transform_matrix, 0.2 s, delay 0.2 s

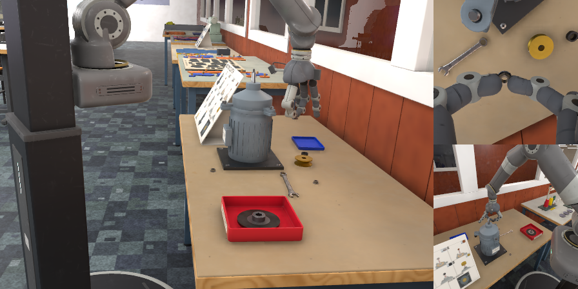R 617 -146 183, 1 0 -100, 94 34 1, 6, tips 0 -17 158, 30 109 170, 0 12 160, -30 99 175. Base. Camera -317 -1035 488, 55 77 -31, 82 -57 4
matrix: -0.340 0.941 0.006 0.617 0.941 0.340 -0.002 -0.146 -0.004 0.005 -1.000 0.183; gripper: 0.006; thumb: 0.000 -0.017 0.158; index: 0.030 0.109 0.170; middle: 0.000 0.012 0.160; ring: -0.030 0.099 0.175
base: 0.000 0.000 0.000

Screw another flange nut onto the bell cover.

matrix: -0.342 0.940 -0.002 0.575 0.940 0.342 0.001 -0.096 0.001 -0.001 -1.000 0.232; gripper: 0.000; thumb: 0.000 -0.012 0.155; index: 0.030 0.108 0.170; middle: 0.000 0.004 0.155
